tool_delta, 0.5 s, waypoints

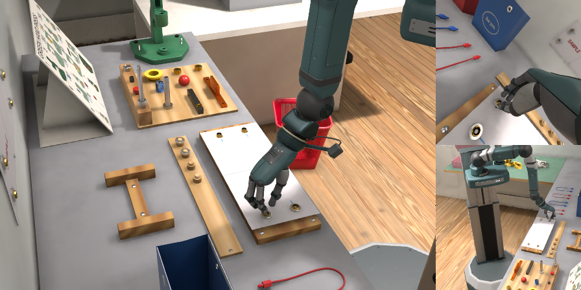R 103 768 840, 0 100 0, -86 0 -51, 10, tips 15 34 124, 24 59 125, 6 59 125. Base. Camera 811, 0 59 81, 100 0 0

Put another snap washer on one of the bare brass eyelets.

R307525490500500540522t500489500i500511500m500511500
